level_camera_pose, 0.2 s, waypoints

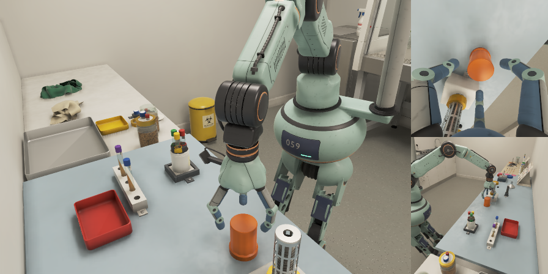R 54 451 494, 1 100 0, 92 -1 39, 84, tips 0 -50 147, 43 25 147, -44 25 147. Base. Camera 554, -2 47 88, 100 5 0
R514613373501600500592499539084t500500500i500500500m500500500 B500500500

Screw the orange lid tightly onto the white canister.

R514619374501600500592499539085i501500500
